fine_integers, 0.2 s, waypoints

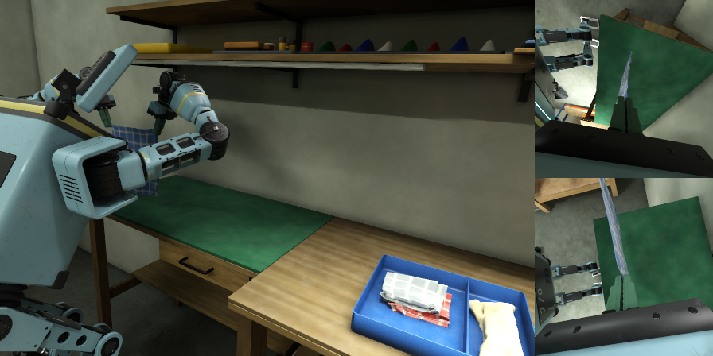R 458 -36 312, 0 42 -91, 100 -1 0, 2. L 454 251 312, 0 -42 -91, 100 -1 0, 2. Base. Camera -477 -1053 513, 84 47 -27, 50 -86 5
45839,-3554,31197,-19875,-19724,-4393,168,45351,25146,31179,19913,19761,-4334,168,0,0,0

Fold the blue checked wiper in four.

45861,-3751,31197,-19880,-19737,-4384,100,45298,25291,31179,19912,19770,-4330,0,2,-2,-2
